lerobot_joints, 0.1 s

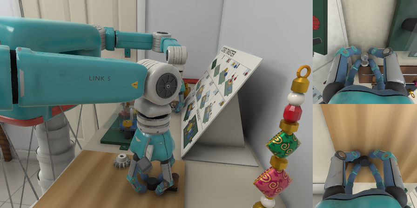R joints 78 62 -74 95 91 -82 -94, 503 -279 19, 0 0 -100, -80 60 0, 33, tips 0 -24 122, 22 0 122, 0 23 122, -23 0 122. L joints 81 49 -75 102 -93 85 -56, 460 162 14, 0 0 -100, -59 -81 0, 29, tips 0 21 122, 20 0 122, 0 -21 122, -21 0 122. Torso joints 339. Base. Camera 595 -604 314, -24 91 -34, 96 27 3
{"right_j1.pos": 78.5, "right_j2.pos": 61.6, "right_j3.pos": -74.4, "right_j4.pos": 95.3, "right_j5.pos": 90.6, "right_j6.pos": -82.2, "right_j7.pos": -93.5, "right_grip.pos": 26, "right_thumb_x.pos": 0.0, "right_thumb_y.pos": -23.5, "right_thumb_z.pos": 122.0, "right_index_x.pos": 22.4, "right_index_y.pos": 0.0, "right_index_z.pos": 122.0, "right_middle_x.pos": 0.0, "right_middle_y.pos": 22.9, "right_middle_z.pos": 122.1, "right_ring_x.pos": -23.5, "right_ring_y.pos": 0.0, "right_ring_z.pos": 122.1, "left_j1.pos": 81.4, "left_j2.pos": 48.8, "left_j3.pos": -74.8, "left_j4.pos": 102.4, "left_j5.pos": -92.9, "left_j6.pos": 84.6, "left_j7.pos": -55.8, "left_grip.pos": 23, "left_thumb_x.pos": 0.0, "left_thumb_y.pos": 21.0, "left_thumb_z.pos": 122.3, "left_index_x.pos": 20.2, "left_index_y.pos": 0.0, "left_index_z.pos": 122.1, "left_middle_x.pos": 0.0, "left_middle_y.pos": -21.1, "left_middle_z.pos": 122.4, "left_ring_x.pos": -20.9, "left_ring_y.pos": 0.0, "left_ring_z.pos": 122.3, "t1.pos": 338.5, "forward.pos": 0.0, "left.pos": 0.0, "turn_left.pos": 0.0}

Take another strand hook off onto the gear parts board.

{"right_j1.pos": 78.6, "right_j2.pos": 61.5, "right_j3.pos": -74.4, "right_j4.pos": 95.0, "right_j5.pos": 90.7, "right_j6.pos": -82.3, "right_j7.pos": -93.7, "right_grip.pos": 35, "right_thumb_x.pos": 0.0, "right_thumb_y.pos": -31.5, "right_thumb_z.pos": 123.0, "right_index_x.pos": 25.2, "right_index_y.pos": 0.0, "right_index_z.pos": 122.9, "right_middle_x.pos": 0.0, "right_middle_y.pos": 25.5, "right_middle_z.pos": 123.0, "right_ring_x.pos": -31.5, "right_ring_y.pos": 0.0, "right_ring_z.pos": 123.1, "left_j1.pos": 81.4, "left_j2.pos": 48.7, "left_j3.pos": -74.8, "left_j4.pos": 102.4, "left_j5.pos": -92.9, "left_j6.pos": 84.6, "left_j7.pos": -55.8, "left_grip.pos": 27, "left_thumb_x.pos": 0.0, "left_thumb_y.pos": 24.0, "left_thumb_z.pos": 123.3, "left_index_x.pos": 23.2, "left_index_y.pos": 0.0, "left_index_z.pos": 122.3, "left_middle_x.pos": 0.0, "left_middle_y.pos": -24.3, "left_middle_z.pos": 122.6, "left_ring_x.pos": -24.1, "left_ring_y.pos": 0.0, "left_ring_z.pos": 122.5, "t1.pos": 338.5, "forward.pos": 0.1, "left.pos": 0.0, "turn_left.pos": 0.0}
